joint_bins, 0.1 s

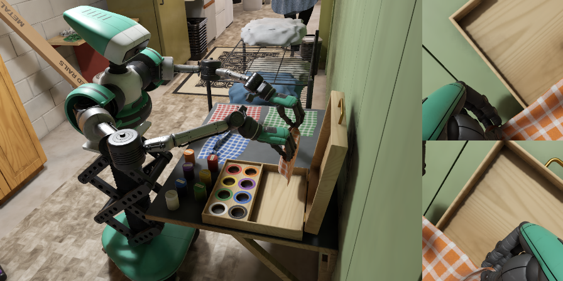R joints 98 42 -89 83 -129 42 -131, 724 -148 199, 37 10 -92, 91 16 38, 0, tips 15 37 126, 21 50 126, 4 50 127, -13 47 122, -27 49 109. L joints 89 25 -74 75 39 -51 48, 732 44 199, 37 -11 -92, -90 19 -39, 1, tips 14 -41 122, 21 -57 125, 5 -58 125, -12 -53 122, -27 -55 109. Torso joints 218. Base. Camera 777 -1036 837, -28 79 -55, 96 28 -8

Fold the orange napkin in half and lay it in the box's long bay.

127 132 128 127 129 124 124 0 128 128 128 128 128 128 128 128 128 128 128 128 128 128 128 128 120 127 122 121 127 132 0 128 128 128 128 128 128 128 128 128 128 128 128 128 128 128 128 128 128 128
